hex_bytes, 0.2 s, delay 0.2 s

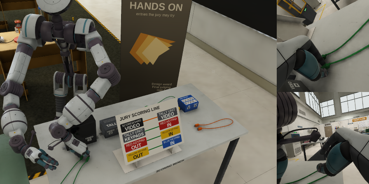R -398 1164 904, 85 51 -8, 26 -56 -79, 31, tips 21 32 153, 30 83 155, 6 84 154. L -276 1245 1029, 7 97 25, -96 0 28, 3, tips 21 -41 154, 24 -74 155, 9 -55 93. Base. Camera 1268, 3 58 81, 100 -6 0

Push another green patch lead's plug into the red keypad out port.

800800800800800800BD5800800800800800800800800800800800800800800800FFF80D7CA7E08098257E28008077E6800800800
